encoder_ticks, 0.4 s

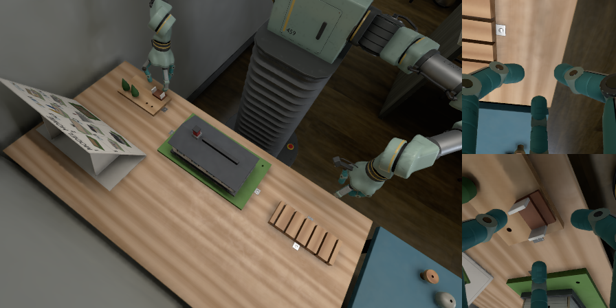R joints 68 78 -84 120 -135 81 83, 417 -405 85, 24 1 -97, -48 87 -11, 70, tips 0 -43 147, 37 22 146, -37 22 146. L joints 114 65 -122 107 -111 93 -131, 443 386 180, 0 0 -100, -80 -61 0, 35, tips 0 26 146, 22 -13 146, -22 -13 146. Torso joints 388. Base. Camera 880 150 859, -42 -16 -89, -56 82 11
2822,2939,1090,3413,514,2968,2989,70,0,-43,147,37,22,146,-37,22,146,3349,2785,661,3271,789,3105,553,35,0,26,146,22,-13,146,-22,-13,146,388,0,0,2048

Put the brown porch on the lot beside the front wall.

2763,2915,1075,3378,484,2898,3027,48,0,-31,147,27,16,146,-27,16,146,3349,2785,661,3271,789,3105,553,36,0,26,146,22,-13,146,-22,-13,146,388,0,0,2048
